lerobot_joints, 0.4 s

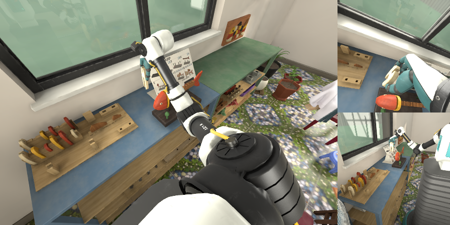R joints 41 29 95 30 -96 22, 574 -381 343, 6 22 -97, 97 -26 0, 35, tips 16 12 124, 15 77 125, 6 45 63, -10 43 56, -22 42 51. Torso joints 440. Base. Head -43 49. Camera 47 -62 739, 48 -44 -76, -68 -73 0
{"j1.pos": 41.2, "j2.pos": 28.6, "j3.pos": 94.8, "j4.pos": 29.8, "j5.pos": -96.4, "j6.pos": 22.1, "grip.pos": 36, "thumb_x.pos": 15.7, "thumb_y.pos": 11.7, "thumb_z.pos": 124.5, "index_x.pos": 14.9, "index_y.pos": 77.2, "index_z.pos": 125.4, "middle_x.pos": 6.3, "middle_y.pos": 45.3, "middle_z.pos": 63.2, "ring_x.pos": -10.2, "ring_y.pos": 42.7, "ring_z.pos": 55.9, "little_x.pos": -21.7, "little_y.pos": 41.6, "little_z.pos": 50.9, "t1.pos": 439.9, "forward.pos": 0.0, "left.pos": 0.0, "turn_left.pos": 0.0, "pan.pos": -43.0, "tilt.pos": 49.0}

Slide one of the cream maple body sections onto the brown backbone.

{"j1.pos": 41.4, "j2.pos": 28.4, "j3.pos": 94.8, "j4.pos": 29.4, "j5.pos": -96.5, "j6.pos": 22.0, "grip.pos": 20, "thumb_x.pos": 16.9, "thumb_y.pos": 24.0, "thumb_z.pos": 123.4, "index_x.pos": 15.5, "index_y.pos": 65.6, "index_z.pos": 124.2, "middle_x.pos": 6.3, "middle_y.pos": 44.9, "middle_z.pos": 63.4, "ring_x.pos": -10.6, "ring_y.pos": 42.2, "ring_z.pos": 56.3, "little_x.pos": -21.3, "little_y.pos": 41.6, "little_z.pos": 51.0, "t1.pos": 439.9, "forward.pos": -10.3, "left.pos": -11.4, "turn_left.pos": -1.9, "pan.pos": -43.0, "tilt.pos": 49.0}
